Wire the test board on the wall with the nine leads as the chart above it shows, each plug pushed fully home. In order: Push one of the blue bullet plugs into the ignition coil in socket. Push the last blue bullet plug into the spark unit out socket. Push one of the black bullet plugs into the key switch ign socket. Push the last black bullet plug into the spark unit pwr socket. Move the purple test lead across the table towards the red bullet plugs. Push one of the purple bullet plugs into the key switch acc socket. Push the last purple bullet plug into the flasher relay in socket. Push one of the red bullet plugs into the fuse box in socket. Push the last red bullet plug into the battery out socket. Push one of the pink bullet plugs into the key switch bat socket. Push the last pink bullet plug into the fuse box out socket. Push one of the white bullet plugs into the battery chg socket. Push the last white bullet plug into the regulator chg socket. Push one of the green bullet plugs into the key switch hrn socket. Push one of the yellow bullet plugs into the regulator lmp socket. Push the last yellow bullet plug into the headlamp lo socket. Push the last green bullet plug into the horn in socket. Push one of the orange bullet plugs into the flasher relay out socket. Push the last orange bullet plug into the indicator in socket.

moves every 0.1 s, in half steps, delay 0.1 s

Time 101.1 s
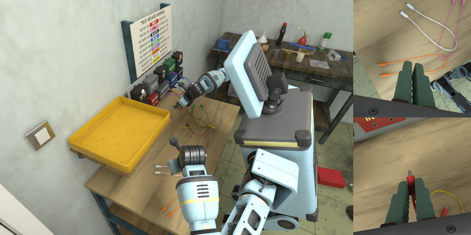C542 R493704493446579529548500588011e583659522 L503682367482590540592500539003e527659274

R417518496501492502500
R442516513
R472510515
hold
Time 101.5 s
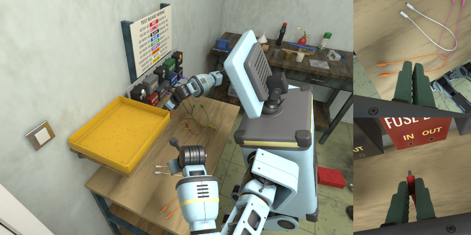C542 R477708492445579527544500590011e575662516 L503682367483590540592500539003e527659274

hold
R500502500
hold
hold
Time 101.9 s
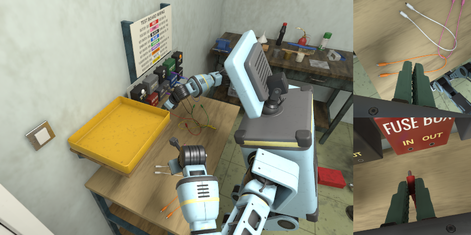C542 R477708493444579527543500590011e575662516 L503682367482590540592500539003e527659274

hold
hold
hold
hold
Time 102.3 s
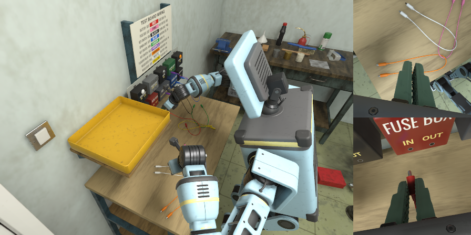C542 R477708493444579527543500590011e575662516 L503682367482590540592500539003e527659274

hold
hold
hold
hold
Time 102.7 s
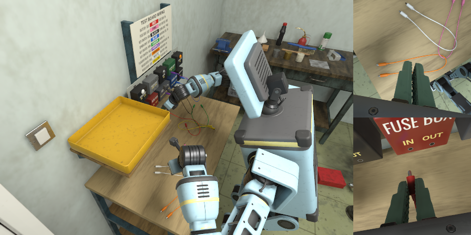C542 R477708493444579527543500590011e575662516 L503682367482590540592500539003e527659274

hold
hold
hold
hold
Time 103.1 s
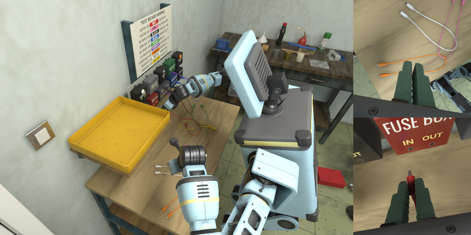C542 R477708493444579527543500590011e575662516 L503682367482590540592500539003e527659274

hold
hold
hold
hold
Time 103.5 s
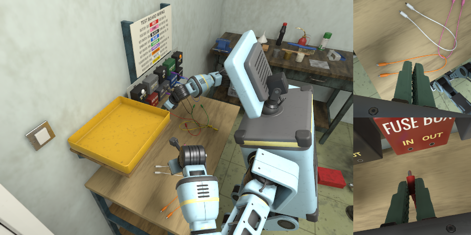C542 R477708493444579527543500590011e575662516 L503682367482590540592500539003e527659274

hold
hold
hold
hold
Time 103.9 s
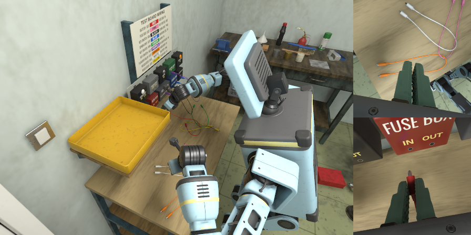C542 R477708493444579527543500590011e575662516 L503682367482590540592500539003e527659274

hold
hold
hold
hold
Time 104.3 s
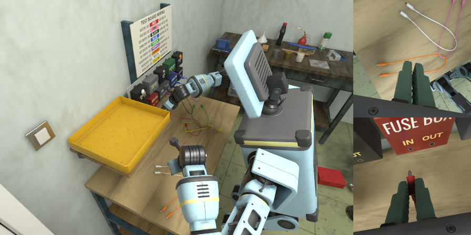C542 R477708493444579527543500590011e575662516 L503682367482590540592500539003e527659274

hold
hold
hold
hold
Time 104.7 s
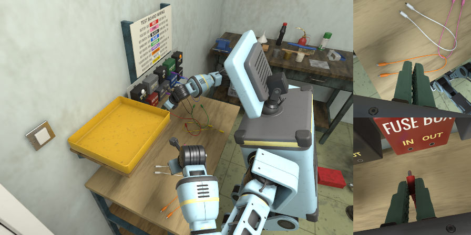C542 R477708493444579527543500590011e575662516 L503682367482590540592500539003e527659274

hold
hold
hold
hold
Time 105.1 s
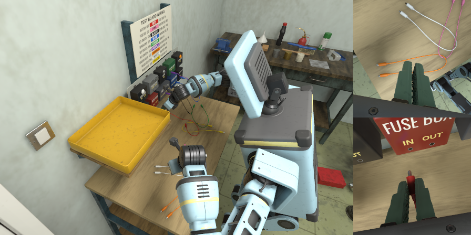C542 R477708493444579527543500590011e575662516 L503682367482590540592500539003e527659274

hold
hold
R498500504
R489498512
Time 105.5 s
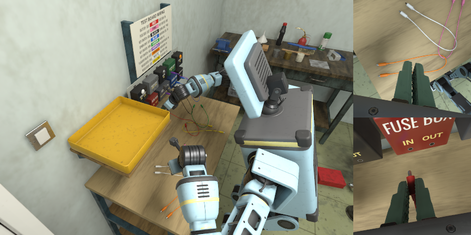C542 R477708493444579527543500590011e575662516 L503682367482590540592500539003e527659274

R479498523
R474500523
R476500518
R481498512
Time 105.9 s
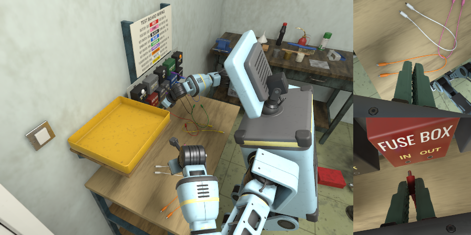C542 R473708497444579527543500590011e574662515 L503682367482590540592500539003e527659274

R485498507
R485500507
R484500508501502502500e492494491
R482500509502502503500
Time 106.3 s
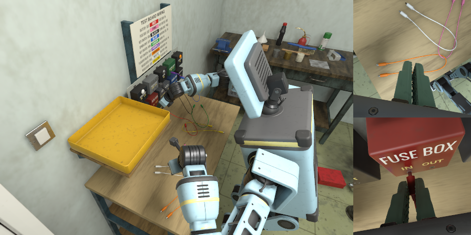C542 R470708498445579526543500590011e572663513 L503682367482590540592500539003e527659274

R477500512504500507500
R474500514
R470498516503500508500
R476498515
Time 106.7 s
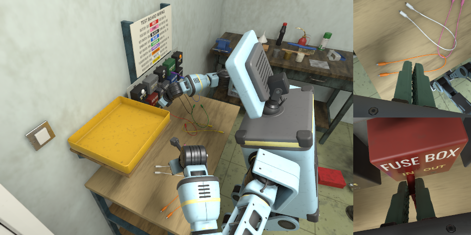C542 R468708499444578527544500590011e571662512 L503681367482590541592500539003e527659274

R478498514
R486498509500500504500
R496498505501500502500
R499498503
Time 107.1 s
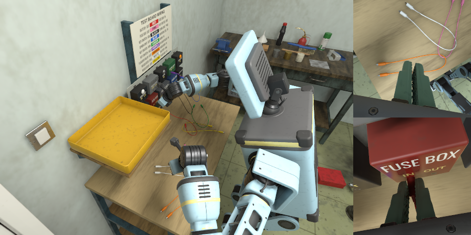C542 R468708499444578527544500590011e571662512 L503682367482590540592500539003e527659274

R499498503500500500500
hold
hold
hold
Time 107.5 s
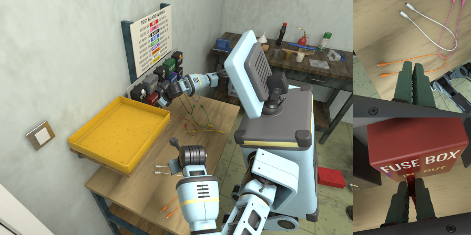C542 R468708499444579527544500590011e571662512 L503682367482590540592500539003e527659274

R501498502501500502511
hold
hold
R500500500
R502500499
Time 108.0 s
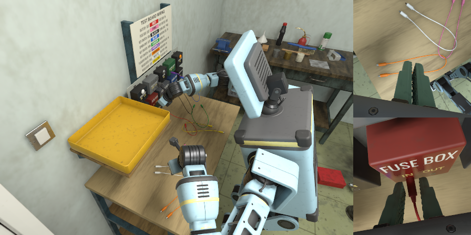C542 R468708500444578527544500590022e571662512 L503682367482590540592500539003e527659274

R518488491
R537472484500502500500
R560454476500514500500e523468521
R578446474499528498509e520458516
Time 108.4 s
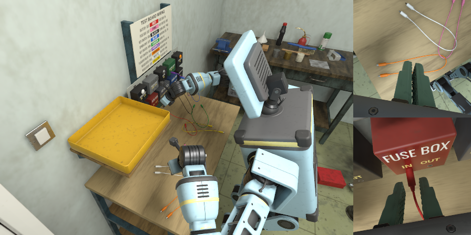C542 R473704497444578528545500589022e573661515 L503682367483590540592500539003e527659274

R584456480499546498500
R583482485499560498500
R581510489499566498500
R578534489499566498500
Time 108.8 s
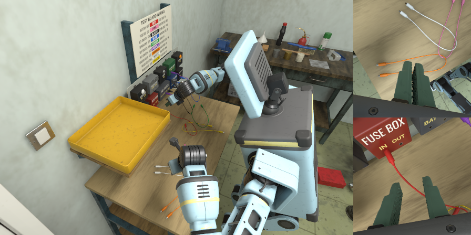C542 R493697493460578548577501563031e575655516 L503682367483590540592500539003e527659274

R574560486499564498500e478522481
R571580486499560498500e476514477
R566594482499552498500e478502476
R559598484499544498500e478502476
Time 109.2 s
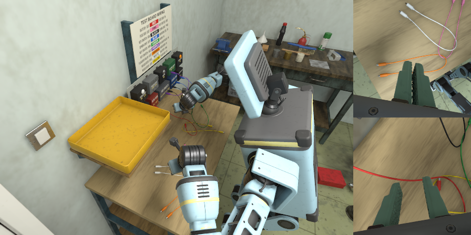C542 R508713490484579560597500525031e571658512 L503682367483590540592500539003e527659274

R547596489499536498500e484522482
R535596495499526498500e488546489
R518576505500514500500e498542497
R506558513e500532500
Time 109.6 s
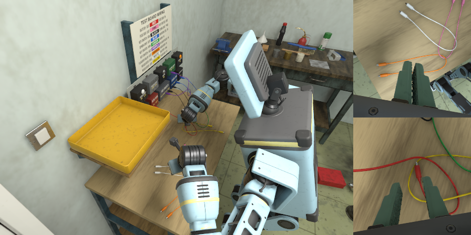C542 R516730488496579561600500506031e568662509 L503682367483590540592500539003e527659274

R499526510
hold
hold
hold
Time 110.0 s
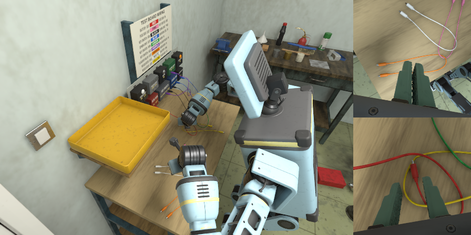C542 R516736490496579562600500506031e568666509 L503682367482590540592500539003e527659274

R502510511
R503520519
R504528526
R502530525
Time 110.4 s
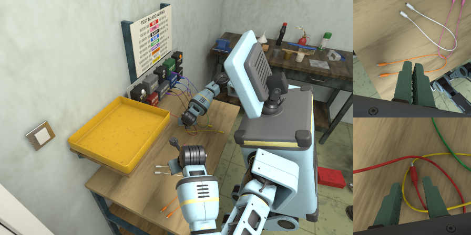C542 R516738492496579561600500506031e569668510 L503682367482590540592500539003e527659274

R499526522
R499520517
R500516514
R500514512
